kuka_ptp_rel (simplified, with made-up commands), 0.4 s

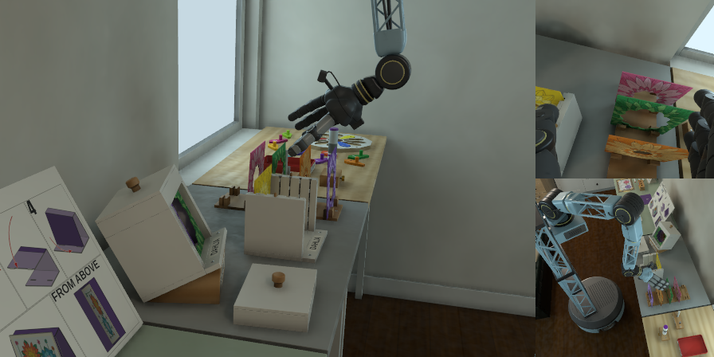R joints 56 73 -5 116 -36 -62 78, 486 -478 215, 73 -27 -62, -24 -96 13, 152, tips 0 -95 175, 30 93 177, 0 93 177, -30 92 177. Torso joints 854. Camera 766 1013 533, -13 -95 -27, -99 13 4

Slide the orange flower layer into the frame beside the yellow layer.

PTP_REL {A1 3.47, A2 0.52, A3 -2.05, A4 -3.90, A5 -5.77, A6 2.50, A7 3.43}
GRIP(151.9)
